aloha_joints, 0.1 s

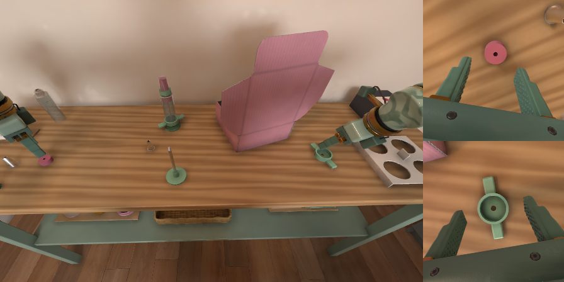R joints 101 75 -95 109 -120 72 -1, 542 -377 68, 40 12 -91, 29 -96 0, 74. L joints 101 64 -91 72 123 -106 1, 548 502 64, -1 2 -100, 65 76 1, 56. Torso joints 234. Base. Head -2 46. Camera 192 -3 448, 69 -2 -72, -3 -100 0
[1.760, 1.118, -1.590, 1.256, 2.147, -1.858, 0.019, 0.51, 1.771, 1.317, -1.657, 1.904, -2.099, 1.255, -0.011, 0.67, 0.234, 0.000, 0.000, 0.000, -0.027, 0.807]

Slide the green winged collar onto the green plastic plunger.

[1.684, 1.118, -1.582, 1.244, 2.089, -1.759, -0.037, 0.51, 1.695, 1.302, -1.673, 1.907, -2.149, 1.169, 0.084, 0.67, 0.234, 0.000, 0.000, 0.000, -0.026, 0.807]
